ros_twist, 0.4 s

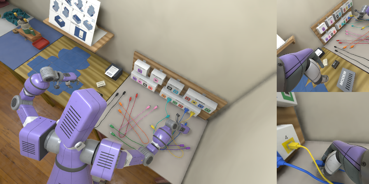R 516 -660 15, 58 -21 -79, -35 -94 0, 16, tips 15 25 124, 15 69 126, 7 43 74, -10 40 66. L 458 219 263, 0 -1 -100, -82 57 -1, 15, tips 15 -25 124, 15 -68 125, 6 -43 75, -10 -40 67. Base. Camera -33 -281 1251, 51 5 -86, 27 -96 10

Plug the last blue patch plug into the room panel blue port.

right_twist: {linear: {x: 0.000, y: 0.000, z: -0.005}, angular: {x: 0.00, y: 0.00, z: 0.00}}
right_gripper: {position: 0.005}
right_thumb: {thumb_x: -0.001, thumb_y: 0.016, thumb_z: 0.000}
right_index: {index_x: 0.003, index_y: -0.021, index_z: 0.001}
right_middle: {middle_x: 0.000, middle_y: 0.000, middle_z: 0.000}
right_ring: {ring_x: 0.000, ring_y: 0.000, ring_z: 0.000}
left_twist: {linear: {x: 0.000, y: 0.000, z: 0.000}, angular: {x: 0.00, y: 0.00, z: 0.00}}
left_gripper: {position: 0.016}
left_thumb: {thumb_x: 0.000, thumb_y: 0.000, thumb_z: 0.000}
left_index: {index_x: 0.000, index_y: 0.000, index_z: 0.000}
left_middle: {middle_x: 0.000, middle_y: 0.000, middle_z: 0.000}
left_ring: {ring_x: 0.000, ring_y: 0.000, ring_z: 0.000}
cmd_vel: {linear: {x: 0.000, y: 0.000}, angular: {z: 0.000}}
